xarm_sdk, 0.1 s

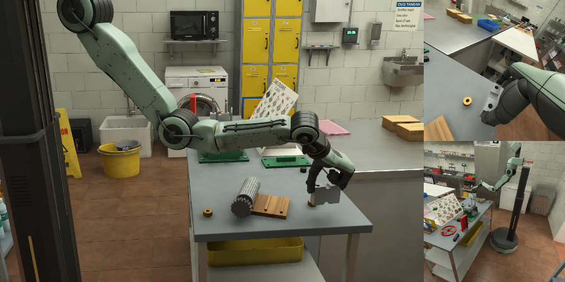R 752 -143 951, -2 25 -97, 100 8 0, 53, tips 19 7 149, 20 104 150, 8 54 76, -13 52 67. Base. Camera 298 -1122 1460, 10 94 -33, 99 -11 0
arm.set_servo_cartesian([752.4, -143.2, 950.8, 179.9, -14.7, 94.3])
arm.set_gripper_position(390)
arm.move_thumb(19.3, 7.1, 148.7)
arm.move_index(19.8, 104.0, 150.0)
arm.move_middle(8.1, 54.0, 76.1)
arm.move_ring(-13.3, 52.0, 67.0)
base.move(0.0, 0.0, 0.0)

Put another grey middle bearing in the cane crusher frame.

arm.set_servo_cartesian([751.9, -143.3, 974.6, 179.9, -14.7, 94.4])
arm.set_gripper_position(279)
arm.move_thumb(20.7, 29.9, 147.6)
arm.move_index(21.6, 81.7, 148.8)
arm.move_middle(8.1, 54.1, 76.1)
arm.move_ring(-13.3, 51.3, 67.3)
